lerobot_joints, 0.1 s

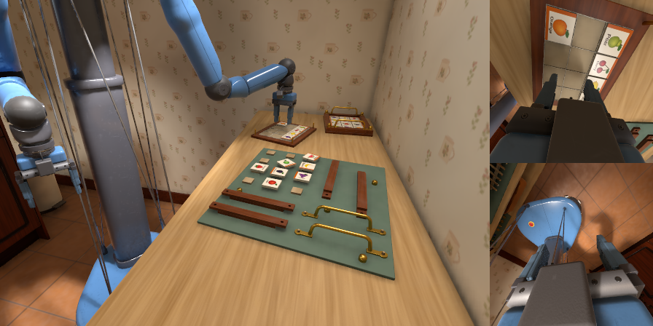R joints -4 -47 136 0 -90 4, 159 -210 836, 0 0 -100, 0 -100 0, 94. L joints 82 17 88 0 -105 27, 143 672 866, 0 1 -100, 95 33 0, 53. Torso joints 711. Base. Camera 945 -206 1233, -69 57 -44, 63 77 0
{"right_j1.pos": -4.0, "right_j2.pos": -46.6, "right_j3.pos": 136.3, "right_j4.pos": -0.1, "right_j5.pos": -89.7, "right_j6.pos": 4.0, "right_grip.pos": 100, "left_j1.pos": 82.1, "left_j2.pos": 17.5, "left_j3.pos": 88.1, "left_j4.pos": -0.1, "left_j5.pos": -105.2, "left_j6.pos": 26.9, "left_grip.pos": 57, "t1.pos": 710.6, "forward.pos": 0.0, "left.pos": 0.0, "turn_left.pos": 0.0}

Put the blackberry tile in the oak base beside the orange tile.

{"right_j1.pos": -4.0, "right_j2.pos": -46.6, "right_j3.pos": 136.3, "right_j4.pos": 0.0, "right_j5.pos": -89.6, "right_j6.pos": 4.0, "right_grip.pos": 100, "left_j1.pos": 76.0, "left_j2.pos": 12.0, "left_j3.pos": 95.6, "left_j4.pos": 0.1, "left_j5.pos": -107.6, "left_j6.pos": 34.0, "left_grip.pos": 57, "t1.pos": 710.6, "forward.pos": 0.0, "left.pos": -0.1, "turn_left.pos": 0.0}
